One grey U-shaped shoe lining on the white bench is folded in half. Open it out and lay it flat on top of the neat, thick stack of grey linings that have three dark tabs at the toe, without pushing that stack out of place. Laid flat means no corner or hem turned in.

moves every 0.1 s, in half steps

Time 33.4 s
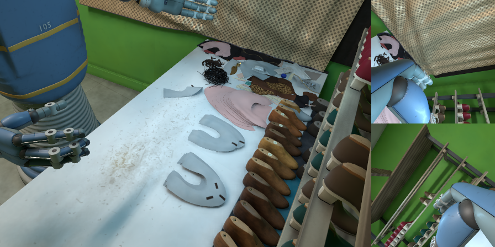C546 R434643381584498554553480418154t526483696i537667699m507668700r478668694e309566364 L532610521590491457458456420154t526517696i537333699m507332700r478331694e465528588

R499496504 L499498504
Li499500500m500503500
Li496500500m500531498r500517502
Li493500499m501569477r500566490
Li491500499m503586440r502594454
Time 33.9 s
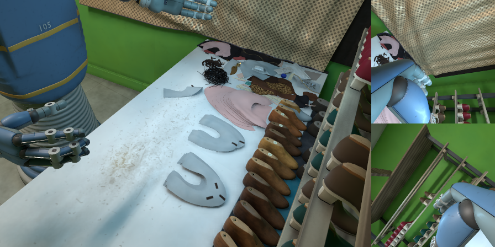C546 R434643381584498554553480418154t526483696i537667699m507668700r478668694e308566364 L532610521590491457458456420132t526517696i532334698m508385687r478377691e465528588

Lm503563433r504580417
Lm503527451r504537426
hold
Lm500502490r500500488
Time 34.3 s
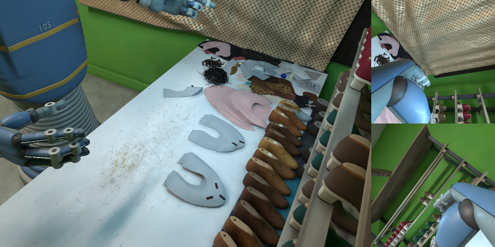C546 R434643381584498554553480418154t526483696i537667699m507668700r478668694e308566364 L532610521590492457458456420110t527518696i527333697m511430627r482435610e465528588

Lm500500493
Lm500500495
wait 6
L501502504502502500500t500492502i500516502
L501506506504504501500t500489502i500519502
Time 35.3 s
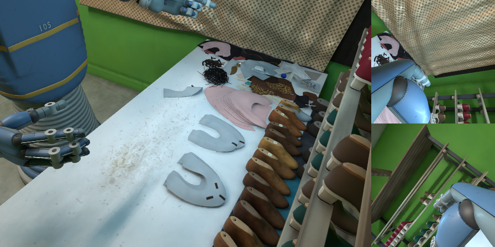C546 R434643381584498554553480418154t526483696i537667699m507668700r478668694e309566364 L532610521590492457458457420110t526518696i527334698m511430620r481436607e465528588

L501516508509506503500t500490501i500516501
L502522512513510504500t500488500i500512500
L502532514517514505500t500490500i500513500
L505542517523518507500t500489500i500513500
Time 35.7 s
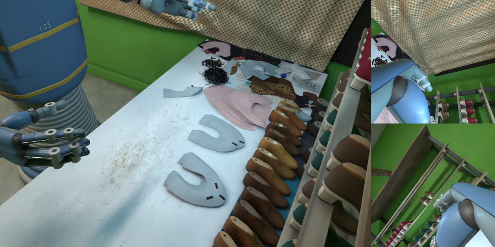C546 R434643381584498554553480418154t526483696i537667699m507668700r478668694e309566364 L533615522587497451454462420080t527500698i527359700m511430620r481436607e466528590

L505550519528520508500t500489500i500513500
L507554519530522510500t500489500i500513500
L507554519530522510500t500489500i500512500
L507556519530522510500t500490500i500512500
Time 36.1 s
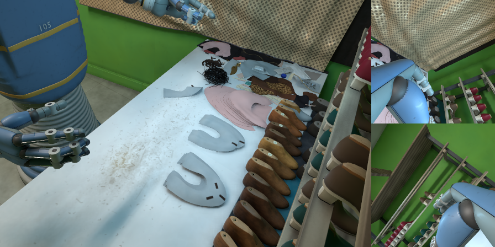C546 R434643381584498554553480418154t526483696i537667699m507668700r478668694e309566364 L534625524580509441445473421061t527489698i527374700m511430620r481436607e466528594

L507556519532522509500t500490500i500511500
L507554519532522511500t500490500i500509500
L509554519532522511500t500490500i500504500
R498496502 L509554519532520511500t500489500i500503500
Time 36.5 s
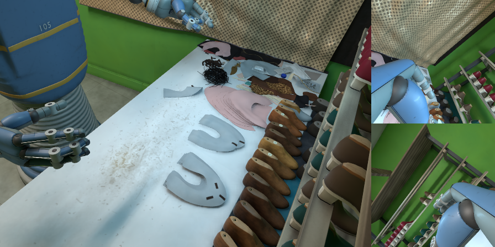C546 R434643381584498554553480418154t526483696i537667699m507668700r478668694e309566364 L535638526568528432433486427041t527475698i527386700m511430620r481436607e466528599

L509556519532520509500t500488500
L507554517532522509500t500497499i500504499
L503556518532522509500t501488498i502514498m500500496r500499496
L497554521532522509500t500495500i500503500m500500499r500500499
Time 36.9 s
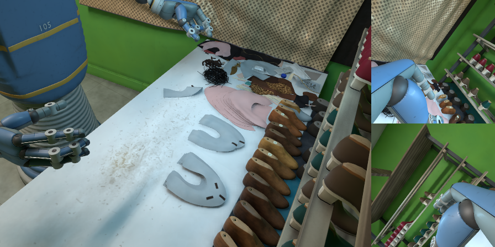C546 R434643381584498554553480418154t526483696i537667699m507668700r478668694e308566364 L536650529555545430423496436029t527465697i528391699m511430619r481435606e465528601

L491554524532520509500t501487499i501508499m500500497r500500497
L486554524532522509500t499502501i498492501m500500503r500500502
L480554525532522509500i499494501m500500502r500500502
L476556528532522509500t499506501
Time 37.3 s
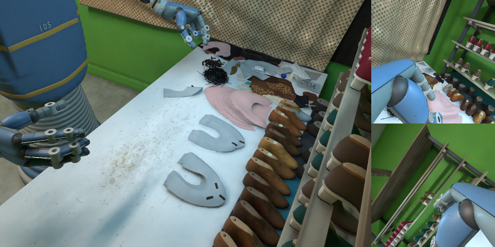C546 R434643381584498554553480418154t526483696i537667699m507668700r478668694e308566364 L533662533542561433414503449024t527460698i528390700m511430619r481435606e465527600

L472556529532522509500
L470556529532522509500
L470556527532522509500
L470556527532522509500
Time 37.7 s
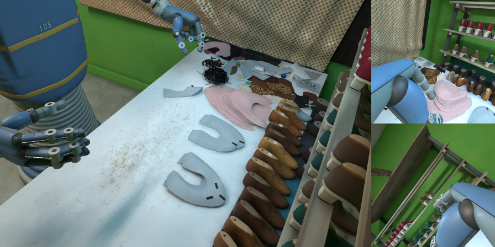C546 R434643381584498554553480418154t526483696i537667699m507668700r478668694e308566364 L527674538529576442407507463027t526462698i528389700m511430619r481435606e464527596

L469556525532522509500
L470556527532522509500
L469558525532522509500
L469558525532522509500e507512424
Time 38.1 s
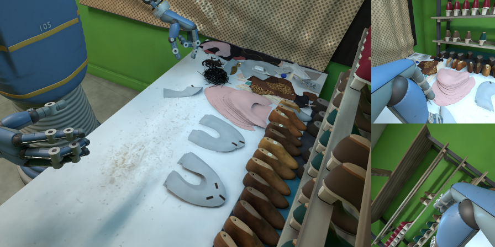C546 R434643381584498554553480418154t526483696i537667699m507668700r478668694e308566364 L521685543516588455403507479027t526462698i528389700m511430619r481435606e465527588

L471554523529522508500
L473550522527520506500
L477542520523516507500
L480532515519512505500
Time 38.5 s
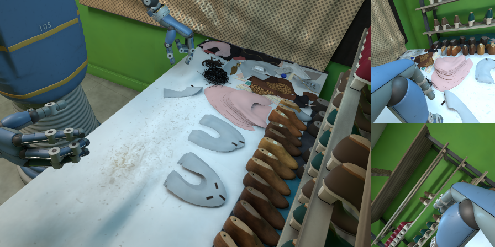C546 R434643381584498554553480418154t526483696i537667699m507668700r478668694e308566364 L515696547507595469400505493027t526462698i528389700m511430619r481435606e467530577

L486522512515508504500
L491514507509506503500
hold
hold
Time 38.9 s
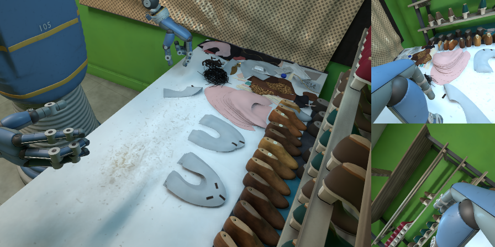C546 R434643381584498554553480418154t526483696i537667699m507668700r478668694e308566364 L513700549503597475400503498027t526462698i528389700m511430619r481435606e467531573

L499498504
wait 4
L499498504
hold
L499496504
hold
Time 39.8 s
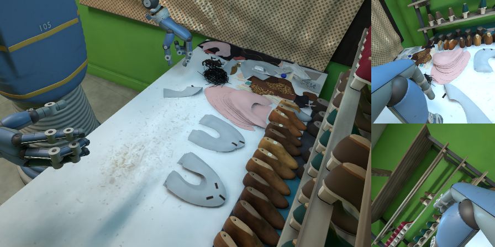C546 R434643381584498554553480418154t526483696i537667699m507668700r478668694e308566364 L513699549503597476400503498027t526462698i528389700m511430619r481435606e467531573

hold
hold
L499504492504500499500
L499510480506500501500
